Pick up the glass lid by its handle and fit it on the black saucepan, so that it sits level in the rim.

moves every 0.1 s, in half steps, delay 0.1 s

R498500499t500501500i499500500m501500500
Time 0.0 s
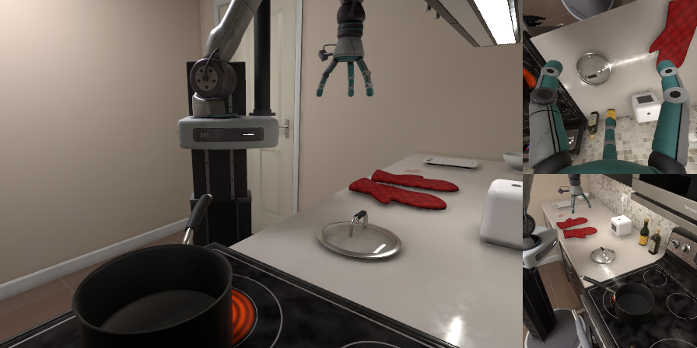C514 R554497448499600500600501508119t500431623i559534623m441534623e501422462

R497508492500504500500t500512500i490494500m510494500
R498522480500512500500
R499540465500522500500t500510499i491495499m509495499
R500554452500528500500t500507499i491495499m509495499
R499566444501530498500t500506500i490494500m510494500
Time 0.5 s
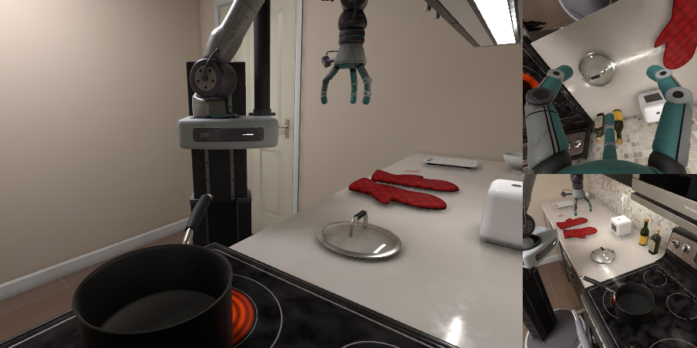C514 R554504442499600500600501495095t500445623i547527623m453527623e504424459

R499574439501530498500t500505500i489494500m511494500
R498578436501530498500t500505500i489494500m511494500
R498580435501530498500t500507500i490494500m510494500
R500580437499530497500t500508500i495497500m505497500
R500580437499532497500t500509500i496498500m504498500
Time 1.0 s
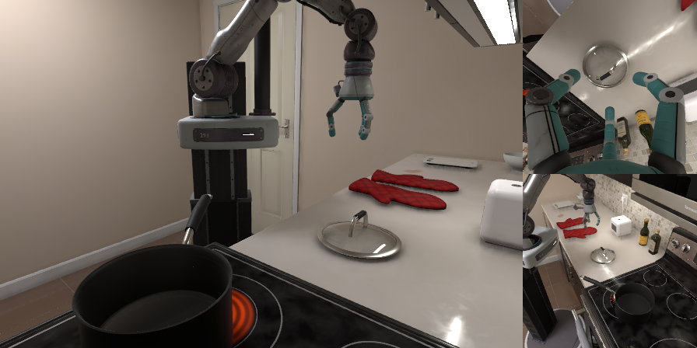C514 R554524426499600500595501469066t500455623i532519623m468519623e513434447

R498582441500532500500t500509500i496498500m504498500
R499584444500530500500t500501500i498499500m502499500
R500582452499530497500t500510498i485491496m515491496
R499574461499530497500t500505500i499499500m501499500
R497562475499528497500t500513498i486492496m514492496
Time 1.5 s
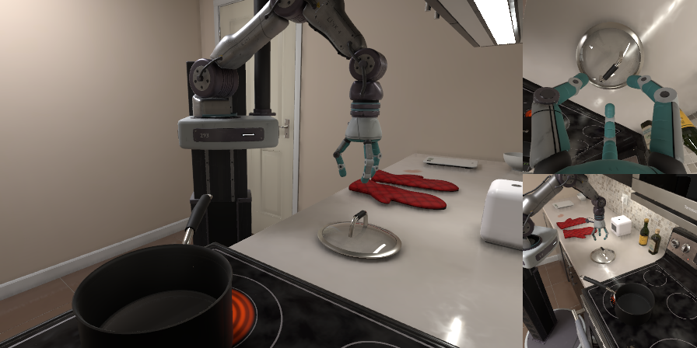C514 R555546413499600500583501444044t500467622i523513622m477513622e520449436

R497548486499524497500t500500501i506503501m494503501
R498528495500516500500
R498510499i508505502m492505502
hold
hold
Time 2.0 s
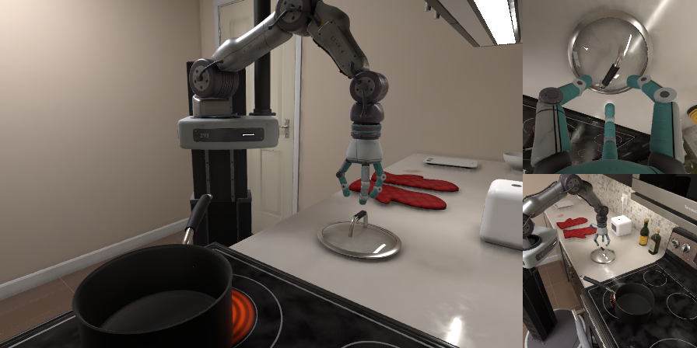C514 R555553411499600500575501434052t500467623i528516623m472516623e521454433

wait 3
R497498501
hold
hold
R496502500t500501500i499499500m501499500
R496520500499500497500t500505500i496498500m504498500
R498540499
R499552497t500505500i496498500m504498500
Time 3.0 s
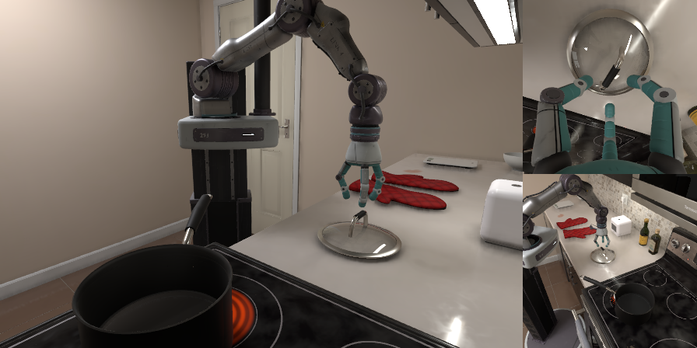C514 R555556411500600500576500434046t500471623i526515623m474515623e522456433

R499552497t500505500i496498500m504498500
R498544499t500505500i496498500m504498500
R497534501t500505500i496498500m504498500
R497518501t500505500i496498500m504498500
Rt500505500i496498500m504498500
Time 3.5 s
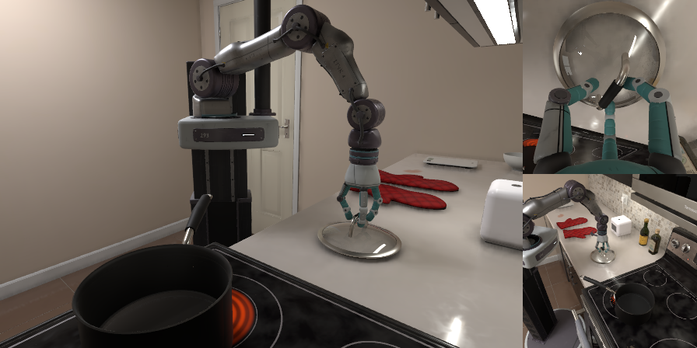C514 R555567410500600500576500434033t500478623i520512623m480512623e525464431

Rt500505500i496498500m504498500
Rt500505500i496498500m504498500
Rt500505500i496498500m504498500
R497500501t500505500i496498500m504498500
Rt500505500i496497500m504497500
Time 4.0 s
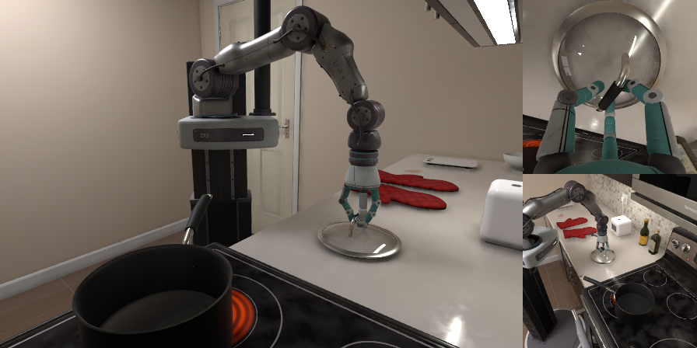C514 R555567410500600500576500434019t500486623i515509623m485509623e525464431

Rt500505500i496497500m504497500
Rt500505500i496497500m505497500
Rt500505500i495497500m505497500
Rt500505500i495497500m505497500
Rt500505500i495497500m505497500
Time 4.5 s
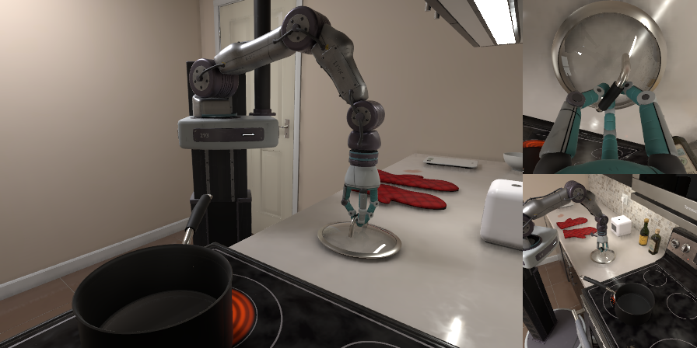C514 R555567410500600500576500434005t500494623i509505624m491505624e525464431

Rt500502500i495497500m505497500
Rt500500499i494497499m506497499
Rt500514492i483490488m517490488
Rt500526480i471483470m529483470
Rt500534470i466480454m535480454
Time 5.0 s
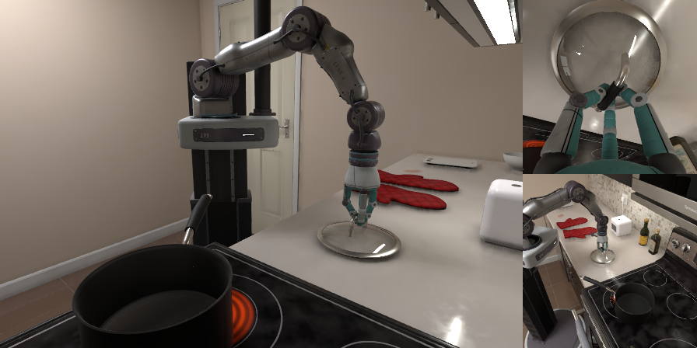C514 R555567410500600500576500434000t500495623i504502623m496502623e525464431

Ri467481456m534481456
Ri467481458
Rm533481457
R497494501
hold
hold
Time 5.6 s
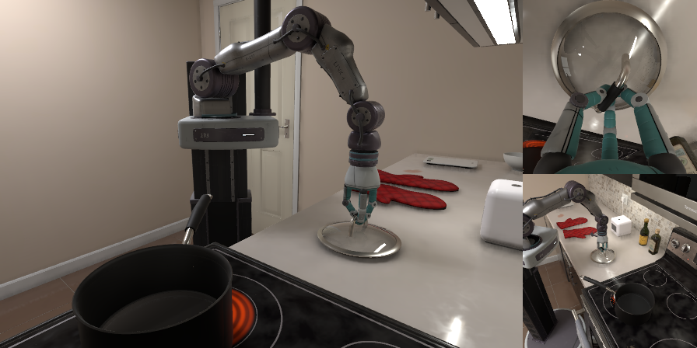C514 R555567410500600500576500434000t500496623i503502622m496502622e525464431

hold
R497480501
R496462500
R485444490500508500500
R470434479500516500500
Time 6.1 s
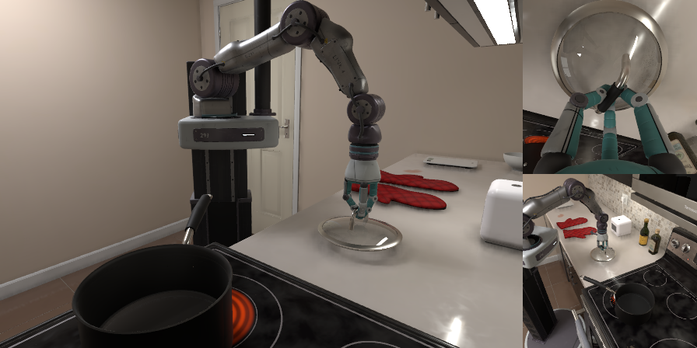C514 R554561409500600500574499433000t500496623i503502622m496502622e523459431

R451430461500524500500
R437434448500528500500
R426444438500532500500
R423452434500532500500
R421458433500532500500
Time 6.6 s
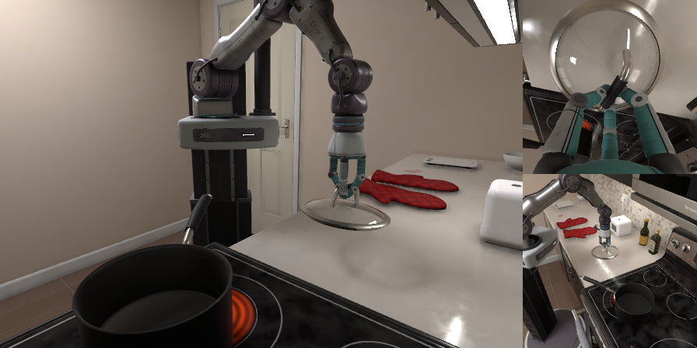C514 R539546396501600499556499417000t500496623i503502622m496502622e510447426

R421460433500532500500
R421460433498532499500
R419458433497532497500
R419458435493532495500
R419458435491532494500
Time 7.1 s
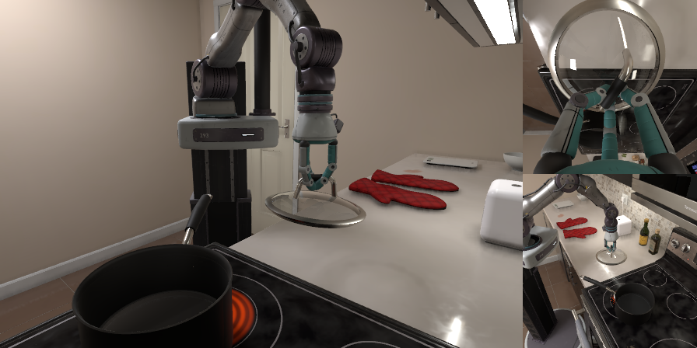C514 R519536378502600497530496405000t500496623i503502622m496502622e496443420

R420460435491532494500
R419464433491532496500
R418470432491530496500
R416474431489530495500
R414480430489528495500
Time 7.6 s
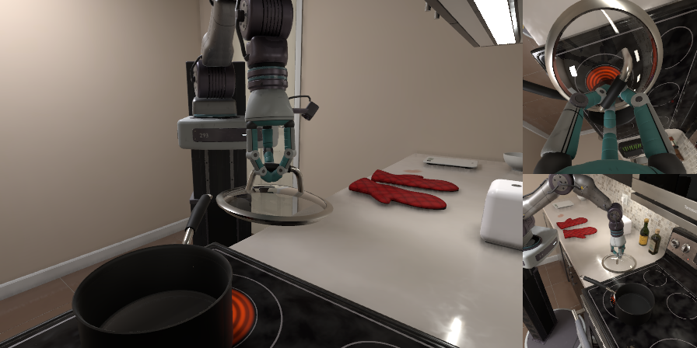C514 R499528360503599488502488401000t500496623i503502622m496502622e483442415

R414488430490522498500
R414496430489512500500
R414502430488504502500
R420508435488502502500
R426512442490500503500
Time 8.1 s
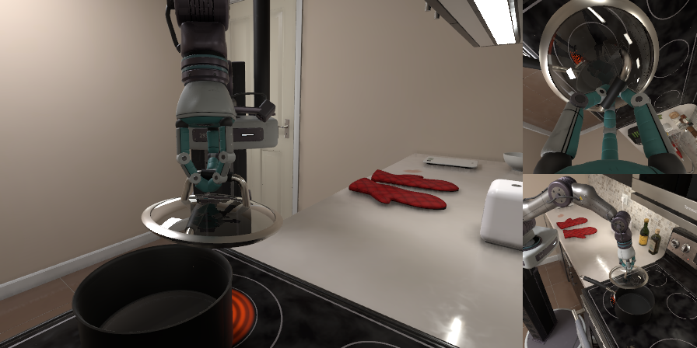C514 R479528342502598479492480402000t500496623i503502622m496502622e473450407

R438514451
R449516460497500503500
R465520475
R477520487
R489510495
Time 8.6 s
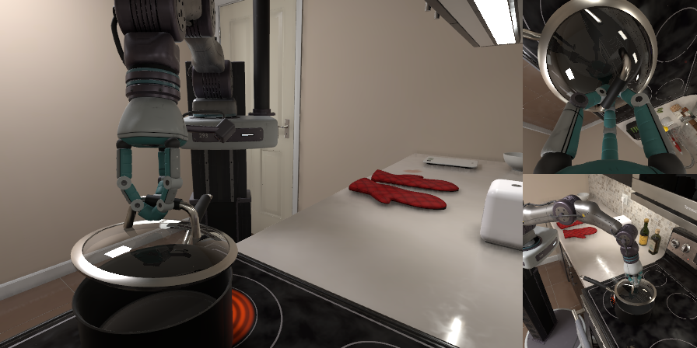C514 R468533332500597477492477403000t500496623i503502622m496502622e467462402

hold
hold
hold
hold
hold
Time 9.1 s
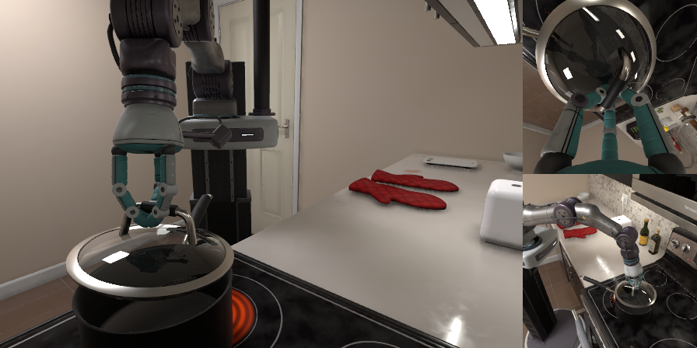C514 R468534332500597477492477403000t500496623i503502622m496502622e467463401

R498500504
hold
hold
hold
R497508503
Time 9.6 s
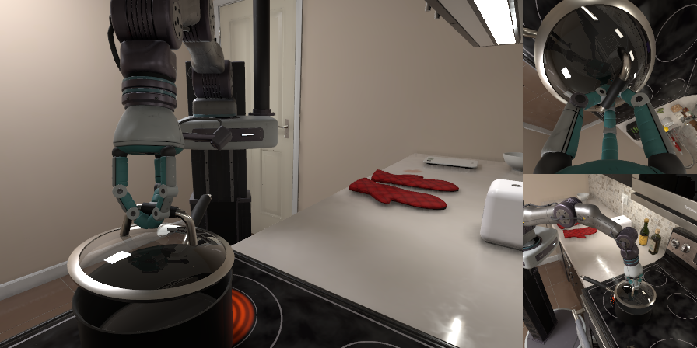C514 R468534332500597477492477403000t500496623i503502622m496502622e467463401

R497520503
R495528502
R493526501
R491520501500502500500
R491516501
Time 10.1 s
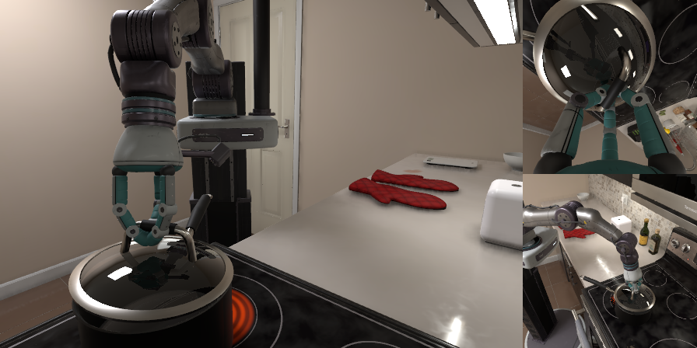C514 R467541332500597477491477403000t500496623i503502622m496502622e467467400

R491512501
R493508501
R495504502
hold
hold
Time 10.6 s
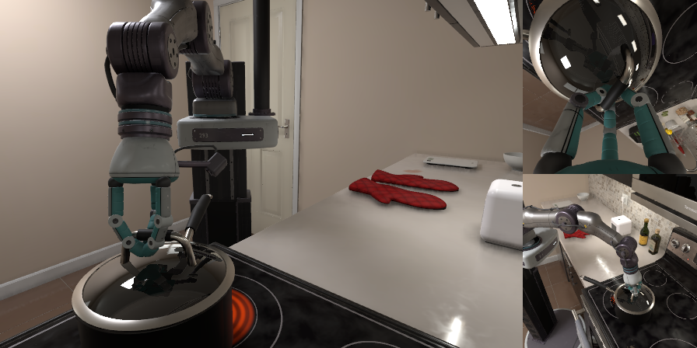C514 R466543332500597477491477403000t500496623i503502622m496502622e466469400

hold
R499500502t500527476i470483465m530483464
Rt500507492i489493488m512493487
R498500499t500479500i517510500m483510500
R496498498t500468501i528516502m472516502
hold
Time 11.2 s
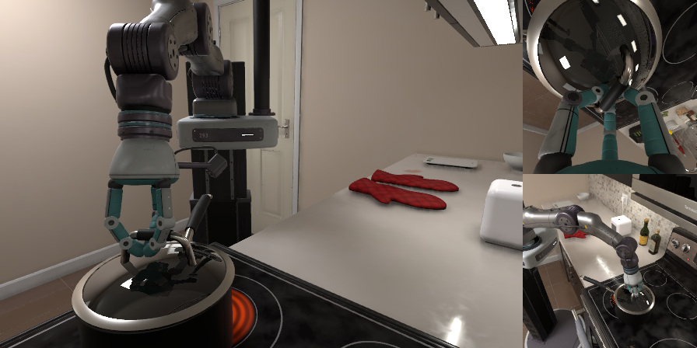C514 R466543331500597477491477403023t500479623i515508622m485508622e466470399

R498498499
R498498499
R497496501t500497500
R498486506
R497474507
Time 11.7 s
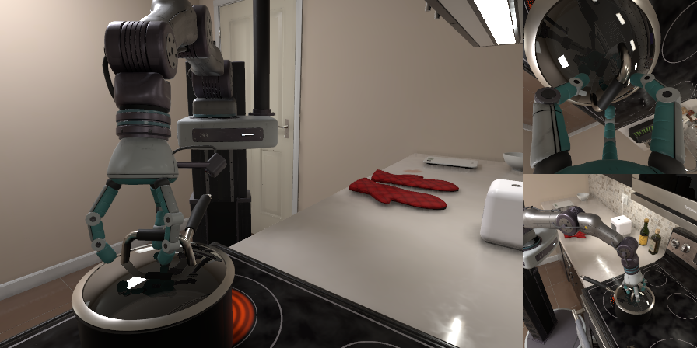C514 R466542331500597477491477403060t500463623i531518623m469518624e466470399

R497458512
R498444516t500501500
R498430527
R498422538
R498430542
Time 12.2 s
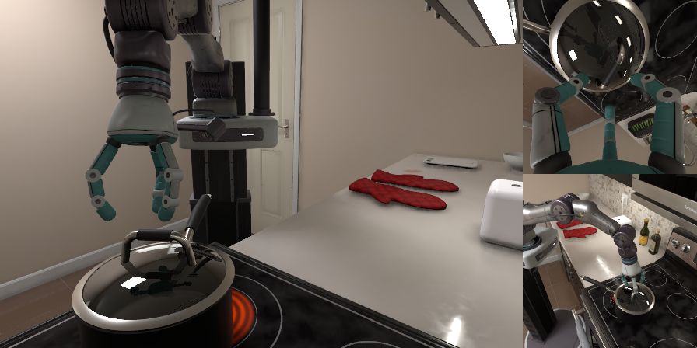C514 R466527336500597477491477403060t500463623i532518623m468518623e466455405

R499446540
R497462533
R498472527
R498484516
hold
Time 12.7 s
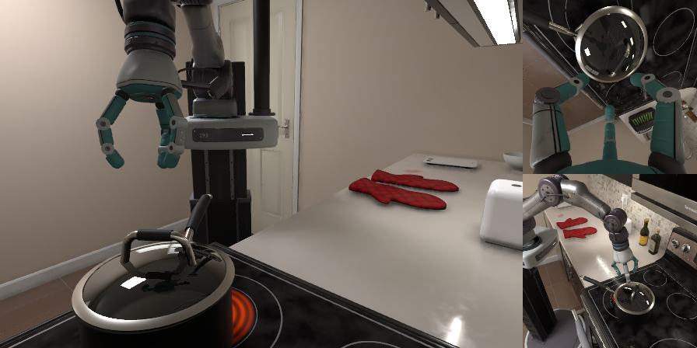C514 R466518343500597477491477403060t500463623i532518623m468518623e466444411

hold
hold
hold
hold
hold
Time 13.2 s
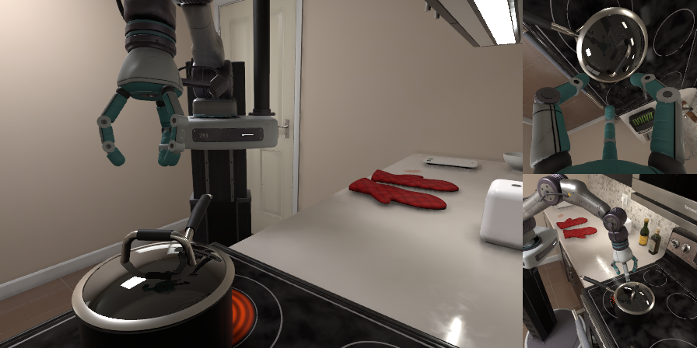C514 R466518343500597477491477403060t500463623i532518623m468518623e466444411

hold
hold
hold
hold
hold
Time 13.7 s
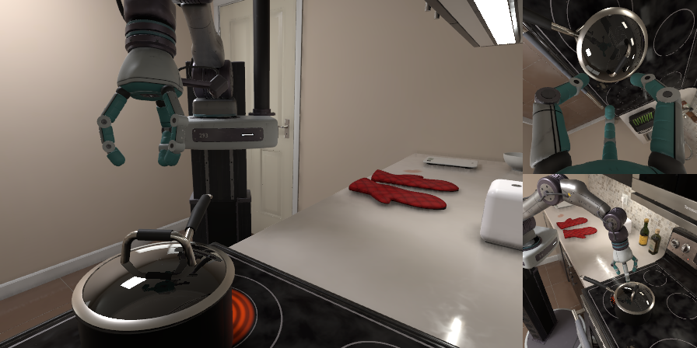C514 R466518343500597477491477403060t500463623i532518623m468518623e466444411

done
